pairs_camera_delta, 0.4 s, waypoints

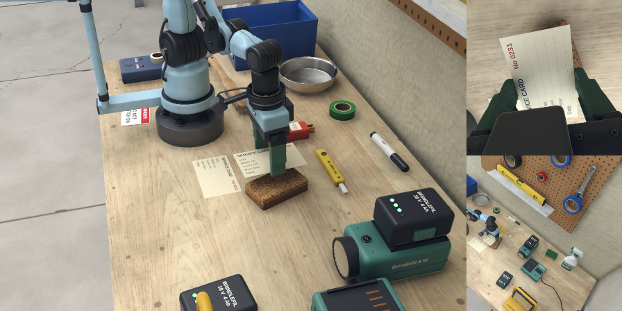R 70 0 1041, 8 79 61, 30 57 -77, 76. Camera 699, -3 -80 -60

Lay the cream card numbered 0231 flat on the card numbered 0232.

position x=-37 y=-15 z=+5 rotation rx=+0.9 ry=+26.0 rz=+20.4 grip=-1
